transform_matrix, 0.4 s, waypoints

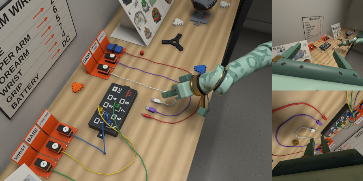R 509 -272 83, 70 1 -71, 44 78 44, 22. L 454 296 404, 65 -72 -24, -76 -63 -18, 110. Base. Camera 392 231 826, 25 -52 -82, -92 -39 -4
right matrix: -0.558 0.438 0.705 0.509 0.624 0.782 0.008 -0.272 -0.548 0.444 -0.709 0.083; gripper: 0.022
left matrix: 0.021 -0.759 0.651 0.454 -0.297 -0.626 -0.721 0.296 0.955 -0.178 -0.239 0.404; gripper: 0.110
base: 0.000 0.000 0.000

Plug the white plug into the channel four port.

right matrix: -0.712 0.037 0.701 0.506 0.060 0.998 0.008 -0.275 -0.700 0.048 -0.713 0.055
left matrix: 0.022 -0.759 0.651 0.454 -0.298 -0.626 -0.720 0.296 0.954 -0.178 -0.240 0.404
